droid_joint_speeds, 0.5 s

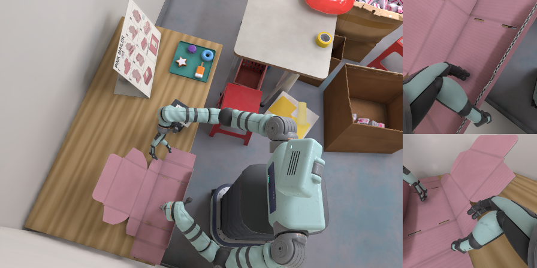R joints 40 31 -6 70 108 -96 25, 545 -194 878, -38 57 -73, 88 47 -9, 60, tips 13 3 105, 18 76 105, 3 76 105. L joints 45 15 -30 89 75 -124 57, 477 75 836, -36 22 -91, -78 45 42, 81, tips 13 6 102, 18 -89 104, 3 -91 105. Torso joints 253. Base. Camera 473 256 2380, -7 -35 -93, -100 -2 8

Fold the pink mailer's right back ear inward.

[0.03, -0.12, 0.07, -0.45, 0.20, -0.05, -0.15, 0.26, 0.000, 0.000, 0.000, 0.000, 0.000, 0.000, 0.000, 0.000, 0.000, -0.03, 0.01, 0.00, 0.06, -0.03, 0.02, 0.01, 0.00, 0.000, 0.000, 0.000, 0.000, 0.000, 0.000, 0.000, 0.003, 0.001, 0.000, 0.000, 0.000, 0.000]
